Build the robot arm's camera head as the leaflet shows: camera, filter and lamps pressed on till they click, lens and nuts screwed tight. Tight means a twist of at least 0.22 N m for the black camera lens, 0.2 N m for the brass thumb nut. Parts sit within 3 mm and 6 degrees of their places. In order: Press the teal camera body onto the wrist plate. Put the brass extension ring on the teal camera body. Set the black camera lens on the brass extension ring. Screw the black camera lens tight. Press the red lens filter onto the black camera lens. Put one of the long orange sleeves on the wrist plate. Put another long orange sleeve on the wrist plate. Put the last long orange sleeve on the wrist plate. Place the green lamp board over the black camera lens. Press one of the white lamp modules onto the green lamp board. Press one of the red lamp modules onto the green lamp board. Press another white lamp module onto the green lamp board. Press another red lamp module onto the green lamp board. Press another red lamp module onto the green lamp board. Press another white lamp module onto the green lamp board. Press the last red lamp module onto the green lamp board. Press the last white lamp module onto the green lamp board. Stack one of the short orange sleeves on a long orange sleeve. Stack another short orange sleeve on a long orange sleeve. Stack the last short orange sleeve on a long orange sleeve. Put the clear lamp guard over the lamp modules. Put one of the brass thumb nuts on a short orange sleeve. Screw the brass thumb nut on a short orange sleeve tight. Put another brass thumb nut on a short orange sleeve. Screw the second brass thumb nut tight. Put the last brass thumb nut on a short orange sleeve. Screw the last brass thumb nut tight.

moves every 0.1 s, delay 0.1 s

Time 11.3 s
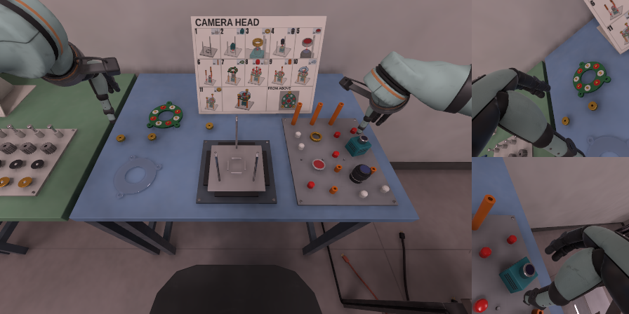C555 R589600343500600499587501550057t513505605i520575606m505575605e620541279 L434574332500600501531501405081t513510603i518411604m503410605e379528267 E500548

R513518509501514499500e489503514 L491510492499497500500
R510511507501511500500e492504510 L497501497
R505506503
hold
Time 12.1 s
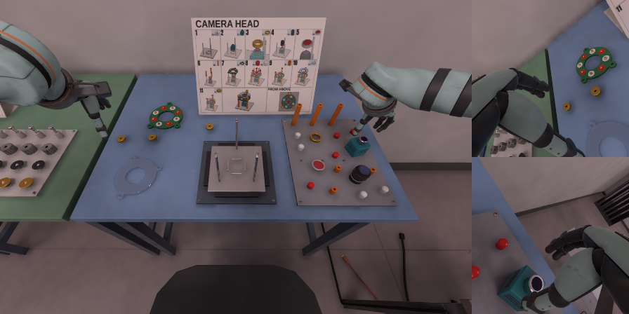C555 R595608348500600500596500528062t513502605i520576606m505576605e616542285 L429579328500600500535500406081t513510603i518411604m503410605e376529262 E500548

R501499500
L500498499
hold
hold
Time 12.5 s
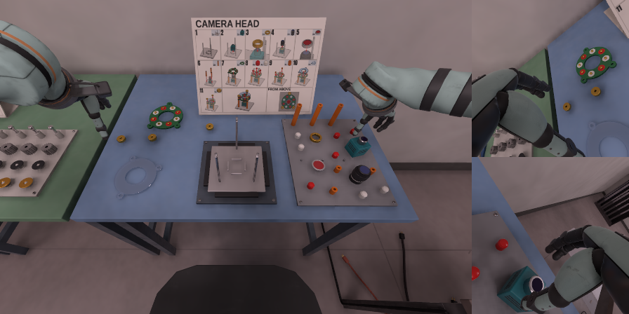C555 R596609349500600500596500528062t513502605i520576606m505576605e616542284 L429579328500600500535500406081t513510603i518411604m503410605e376529262 E500548

L500498499
hold
R500502497
R499508493501501500500
R498514493
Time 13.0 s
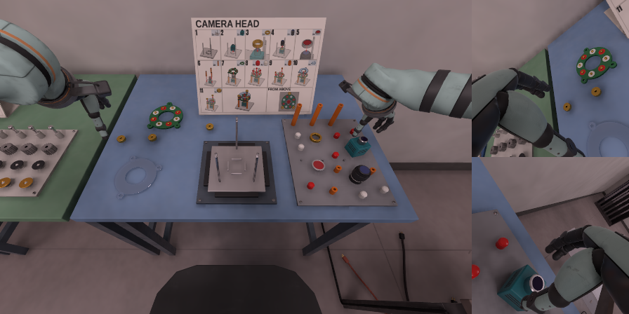C555 R595610348500600500596500528062t513502605i520576606m505576605e616542284 L429579328500600500535500406081t513510603i518411604m503410605e376529262 E500548

R499518496e496506505
R500518498e495504506
R500515499
R500509499
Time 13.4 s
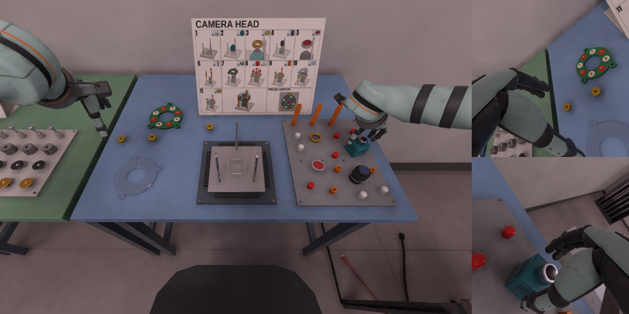C555 R595618347500600500596500528062t513502605i520576606m505576605e615544285 L429579328500600500535500406081t513510603i518411604m503410605e376529262 E500548

R500502499
hold
hold
Rt500503500i500497500m500495500
R500499499
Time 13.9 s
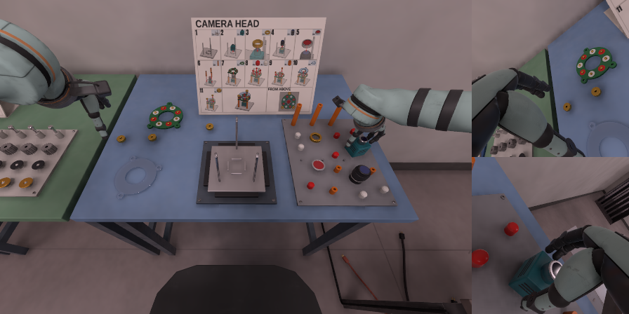C555 R595620347500600500596500528062t513502605i520576606m505576605e615546286 L429579328500600500535500406081t513510603i518411604m503410605e376529262 E500548

Ri500496500m500495500
Rt500503500i500496500m500495500
Rt500503500i500496500m500495500
Ri500496500m500495500
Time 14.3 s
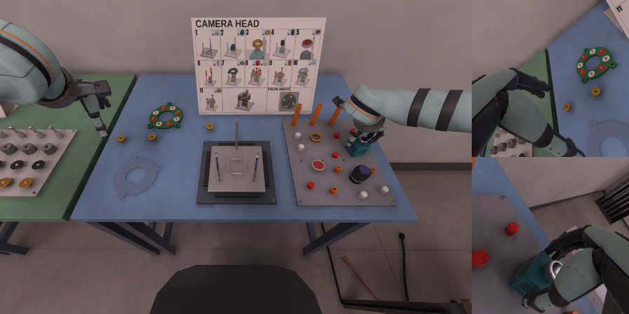C555 R595620347500600500596500528054t513505605i520572606m505571605e615546286 L429579328500600500535500406081t513510603i518411604m503410605e376529262 E500548

Rt500503500i500496500m500495500
Rt500503500i500496500m500495500
Rt500504500i500495500m501500500
Ri500494500m500501500
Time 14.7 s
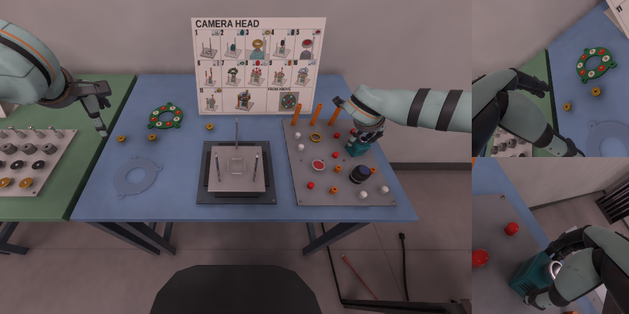C555 R595620347500600500596500528046t513508605i520568606m505565605e615546286 L429579328500600500535500406081t513510603i518411604m503410605e376529262 E500548

Rt500504500i500494500
Rt499500500i500499500m500499500
Rt500508499i499496499m500495499
Rt501517497i499492498m500491498
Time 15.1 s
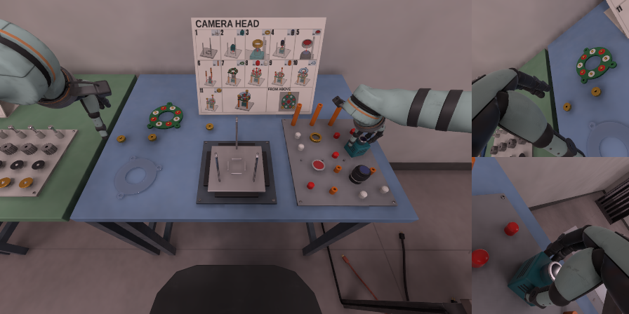C555 R595620347500600500596500528043t513510605i521564606m505566605e615546286 L429579328500600500535500406081t513510603i518411604m503410605e376529262 E500548

Rt502522496i498489498m500489497
Ri499489498
Rt501523495i499486497m499488497
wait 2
R500489499
R497481499500499500500
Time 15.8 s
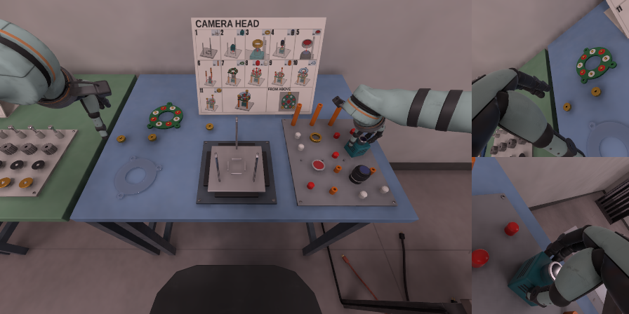C555 R595620347500600500596500528038t513512605i521563605m505563605e615546286 L429579328500600500535500406081t513510603i518411604m503410605e376529262 E500548

R485478500500495500500
R471479500500489500500
R459483501500485500500
R453486502500483500500
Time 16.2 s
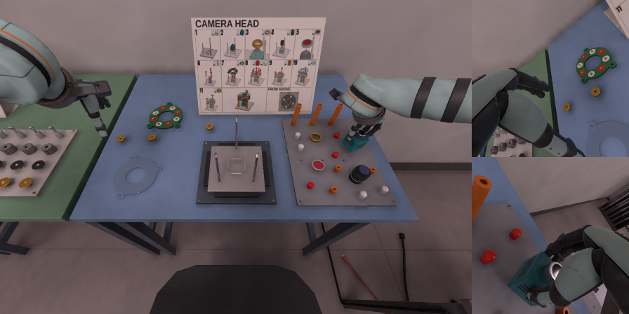C555 R588612347500600500593500536038t513512605i521563605m505563605e614541286 L429579328500600500535500406081t513510603i518411604m503410605e376529262 E500548

R451488502500482500500e479490517
R451489501500482500500
R452488501500482500500
R452488501500482500500
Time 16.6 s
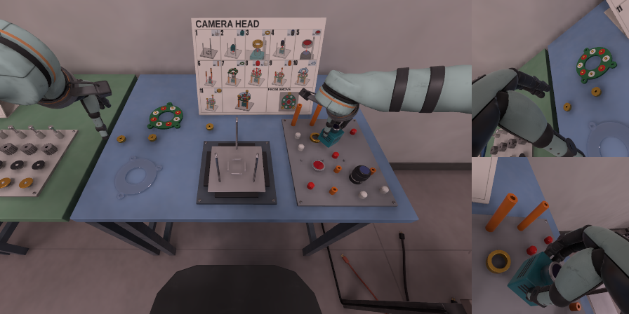C555 R567607348501600501581499559038t513512605i521562605m505563605e606537293 L429579328500600500535500406081t513510603i518411604m503410605e376529262 E500548

R452490500500482501500
R453492498500482501500
R454496494500482501500t503523495
R454499490500482501500
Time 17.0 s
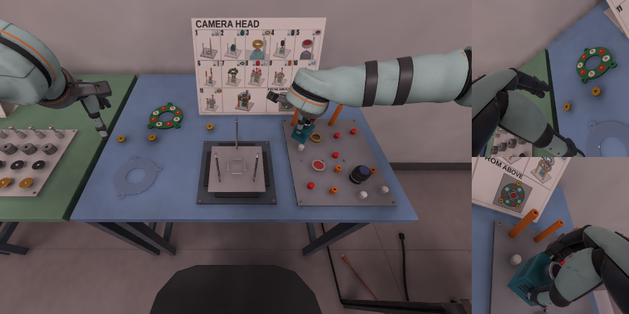C555 R546604348501600500561499579038t512512605i521562605m505563605e596536299 L429579328500600500535500406081t513510603i518411604m503410605e376529262 E500548

R455503486500481500500e476499511
R457506483500482500500e476499510
R458509481500482501500
R458511479500482501500
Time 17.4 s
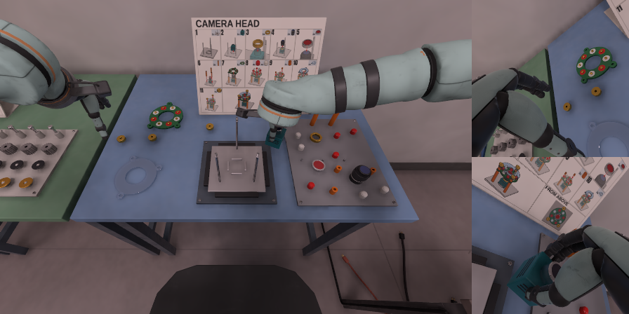C555 R526605342501600500537499593038t514511605i521563605m505562605e585535304 L429579328500600500535500406081t513510603i518411604m503410605e376529262 E500548

R458512477500482501500e472502508
R460512478500482501500e471502507
R467509482500485501500
R476507486500490501500
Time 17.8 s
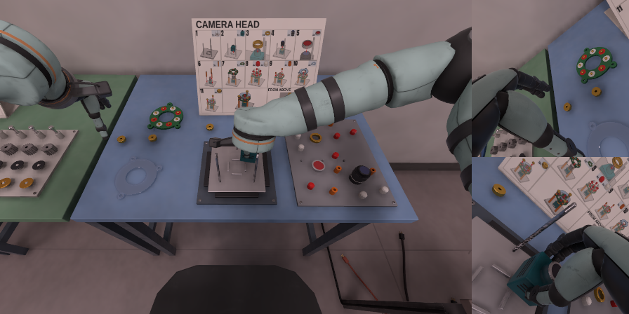C555 R507612333500600501510499600038t514511605i521563605m505562605e573537307 L429579328500600500535500406081t513510603i518411604m503410605e376529262 E500548

R488502492500494501500
hold
R502498499500500500500
hold
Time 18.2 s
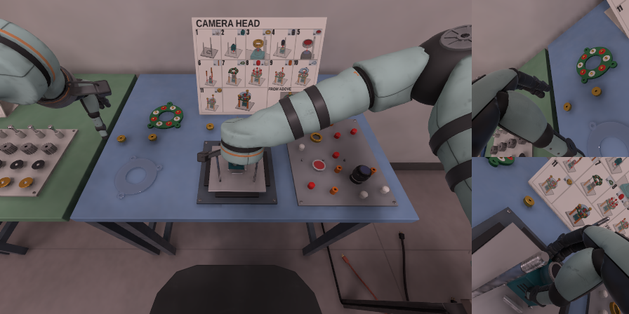C555 R501614330500600501499499600038t514511605i521562605m505562605e569538308 L429579328500600500535500406081t513510603i518411604m503410605e377529262 E500548

hold
R501500497499500500500
R502501496498499499500t500523495
R503502497
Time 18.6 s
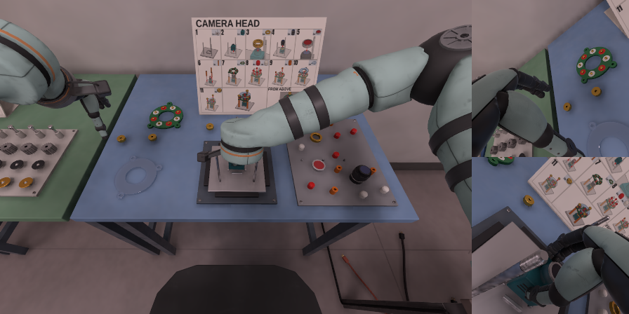C555 R501614329500600500500500600038t514511605i521562605m505562605e569538308 L429579328500600500535500406081t513510603i518411604m503410605e377529262 E500548

R502503498
R501503498
R501503499
hold
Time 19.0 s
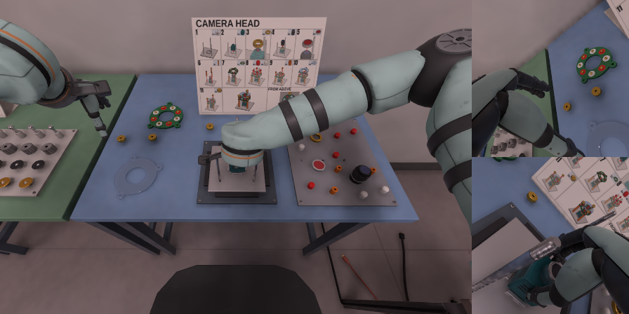C555 R501616329501600499499501600038t513511604i521562605m505562605e569539308 L429579328500600500535500406081t513510603i518411604m503410605e376529262 E500548

hold
hold
R503498499
R503495499
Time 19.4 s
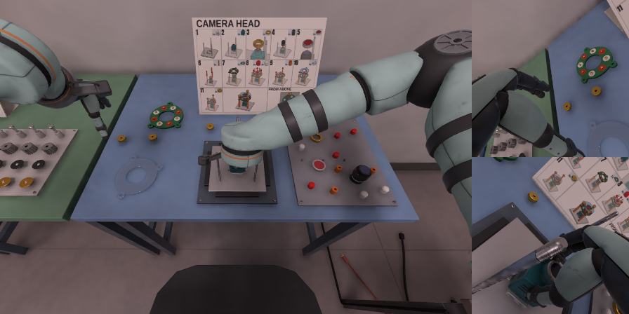C555 R501616329501600499499501600038t513511604i521562605m505562605e569540309 L429579328500600500535500406081t513510603i518411604m503410605e377529262 E500548

R502493499
R501492499
hold
R500496498
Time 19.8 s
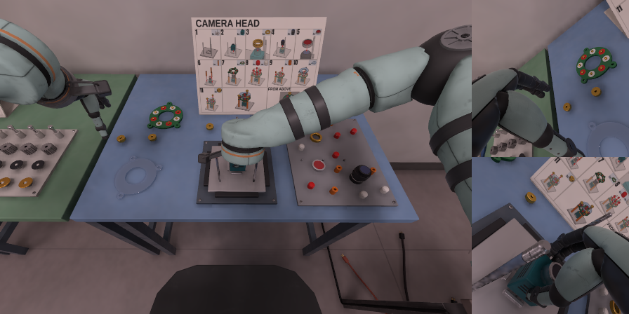C555 R501614329501600499499501600038t512511604i521562605m505562605e569538308 L429579328500600500535500406081t513510603i518411604m503410605e376529262 E500548

hold
R501498499
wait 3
Rt503523495
hold
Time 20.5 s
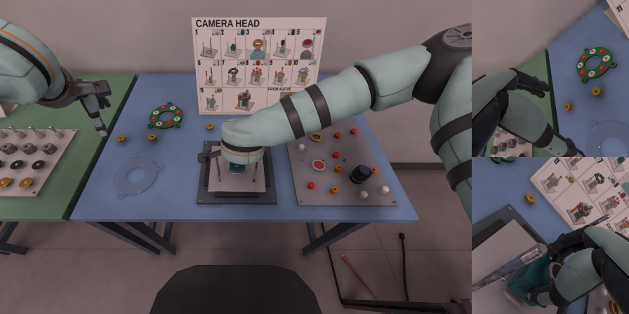C555 R501614329501600499499501600038t512511604i521562605m505562605e569538308 L429579328500600500535500406081t513510603i518411604m503410605e376529262 E500548

R502498499
hold
hold
hold
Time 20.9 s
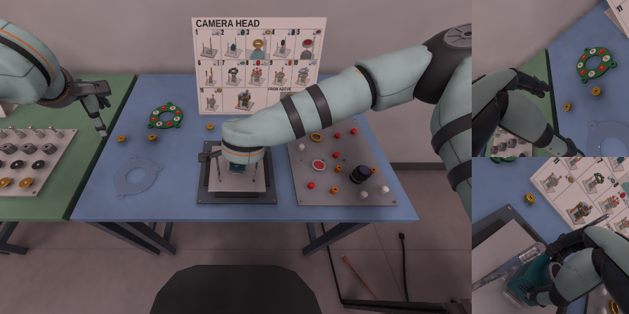C555 R501614329501600499499501600038t514511604i521562605m505562605e569538308 L429579328500600500535500406081t513510603i518411604m503410605e376529262 E500548

R500501499500499499500
R499504499
R500505499
R501504499
hold
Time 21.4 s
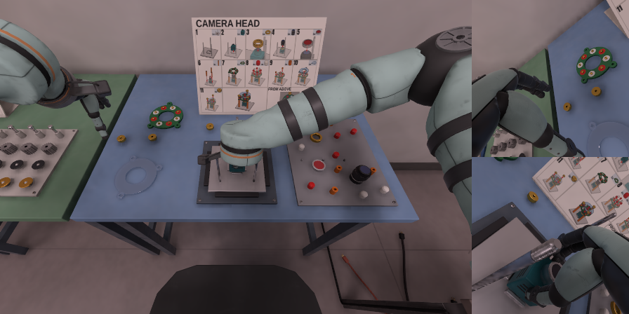C555 R501616329502600499498501600038t514511604i521562605m505562605e568539308 L429579328500600500535500406081t513510603i518411604m503410605e377529262 E500548

hold
hold
R501500499
R501503499
